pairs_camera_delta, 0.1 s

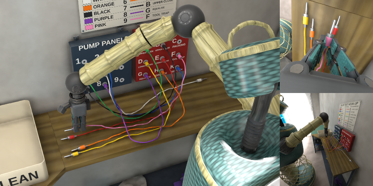R -257 139 1576, -6 77 63, -32 -61 72, 14. Base. Camera 2007, 1 -77 -64

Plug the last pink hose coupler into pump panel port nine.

position x=+9 y=-47 z=-16 rotation rx=-0.1 ry=+6.6 rz=+5.6 grip=-14 | base forward=+0 left=+0 turn_left=+0.0
